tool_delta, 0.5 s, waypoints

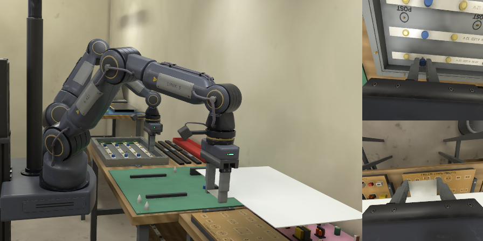R 100 317 956, 0 100 0, -35 0 94, 59. L -111 422 1841, 0 100 0, -34 0 94, 14. Base. Camera 465, 1 15 99, 100 -6 0

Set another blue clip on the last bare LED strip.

R500500499500499500490 L500500518500500500486 B500500500
